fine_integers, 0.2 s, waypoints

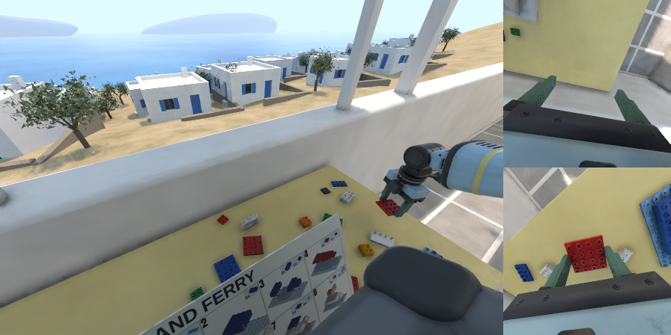R 331 -692 78, 1 -1 -100, -93 36 -1, 63. L 463 368 399, 1 0 -100, 0 100 0, 110. Base. Head -31 37. Camera 199 -45 578, 69 -41 -60, -51 -86 0
33064,-69155,7813,-17688,25925,-175,6261,46340,36754,39883,1,31325,-6,11000,0,0,0,-5406,6421

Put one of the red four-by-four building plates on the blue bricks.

28089,-68116,7206,-18932,24968,-143,5265,46320,36762,39894,1,31321,-2,11000,-14,-14,1,-5396,6423
